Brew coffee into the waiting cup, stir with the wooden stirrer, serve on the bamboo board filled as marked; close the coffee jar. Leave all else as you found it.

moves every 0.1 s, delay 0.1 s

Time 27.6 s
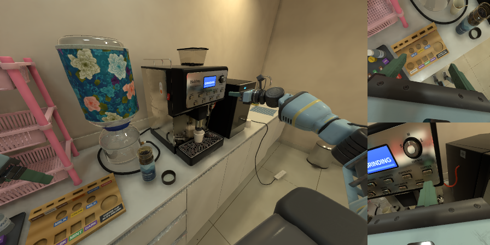C527 R568547427436511576577501564000e618557312 L397573307504589546600499494100e375511207 E474527

L478490487504494498500e498502476
L477493485503494497500e498503476
L477494484503494496500e497506474
L477490484505493496500e498506470
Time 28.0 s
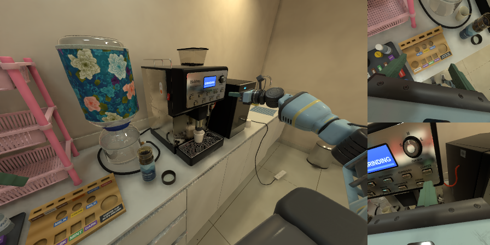C527 R568547427436511576577501564000e619556311 L388569300503586551600495503100e374513195 E474527

L478493482505493495500e498509472
L480495482505494494500e498511471
L482498483506494493500e497516472
L484497484507494493500e497519471
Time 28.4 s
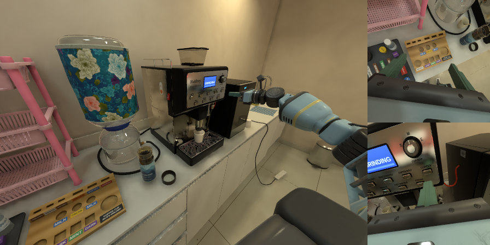C527 R568547427436511576577501564000e619556311 L378566293505581559598486512100e372518182 E474527

L487501484506495492500e496523473
L490501486507496491500e497523477
L492504488506496491500e497525478
L493505489505497492500e496529482
